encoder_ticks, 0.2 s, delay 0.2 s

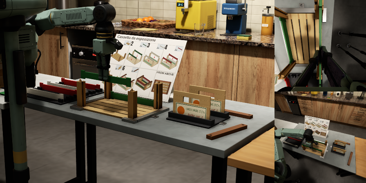R joints -50 110 66 124 60 97 8, 554 -113 153, 0 0 -100, -100 -1 0, 5. Torso joints 590. Base. Camera -775 -1318 522, 77 60 -24, 62 -79 1
1484,3302,2801,3461,2729,3151,2144,5,590,0,0,2048

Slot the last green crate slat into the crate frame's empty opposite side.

1482,3294,2818,3478,2745,3136,2134,0,590,0,0,2048
